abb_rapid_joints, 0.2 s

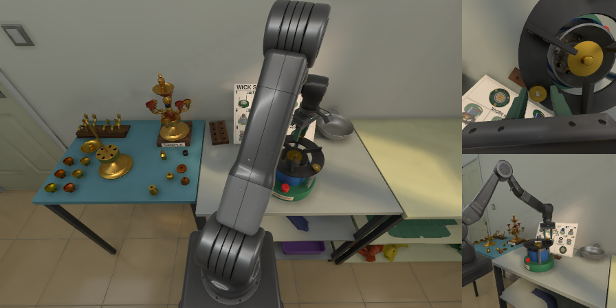R joints 24 49 74 0 57 116, 554 -288 972, 0 0 -100, -65 76 0, 38. Torso joints 535. Base. Head 0 48. Camera -89 -1 1575, 67 0 -75, 0 -100 0
MoveAbsJ [23.7,49.0,74.1,0.0,56.7,116.0], vmax, fine, tool0;
g_MoveTo 38.2;
Set_torso [535.0];
Set_base [0.0,0.0,0.0];
Set_head [0.1,48.1];

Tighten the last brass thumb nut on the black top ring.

MoveAbsJ [23.7,49.0,74.0,0.1,56.9,115.6], vmax, fine, tool0;
g_MoveTo 34.2;
Set_base [0.0,-0.1,0.0];
